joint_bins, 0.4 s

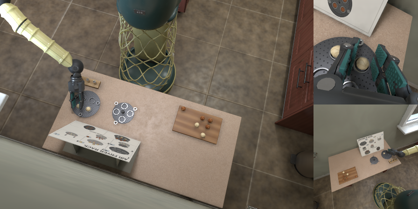R joints 93 62 45 125 1 51 105, 676 -296 58, 76 8 -64, 11 -99 0, 35. Torso joints 814. Camera 1051 211 1442, -32 -3 -95, -18 98 3

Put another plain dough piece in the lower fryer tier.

133 107 134 138 141 139 124 95 128
